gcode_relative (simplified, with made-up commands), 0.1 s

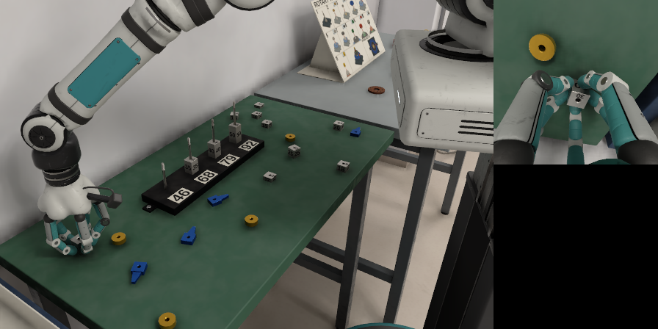R 712 197 20, 0 0 -100, 84 54 0, 22, tips 0 -18 146, 17 -6 147, 12 17 147, -11 15 147, -16 -6 146. Base. Camera 240 764 599, 20 -83 -53, -97 -22 -2

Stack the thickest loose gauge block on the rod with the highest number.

G91 G1 X-0.2 Y-0.3 Z6.7 A0.0 B0.0 C0.0 S6.7
